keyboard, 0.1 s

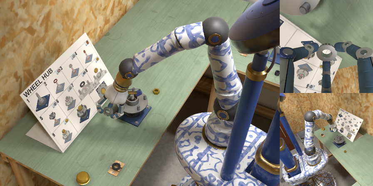R -125 1230 1067, -35 94 3, -23 -5 -97, 36, tips 0 -26 146, 23 13 146, -23 13 146. Base. Camera 2203, 0 73 69, 100 0 0

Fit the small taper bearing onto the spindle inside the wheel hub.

> d15 r7 w16 l4 x15
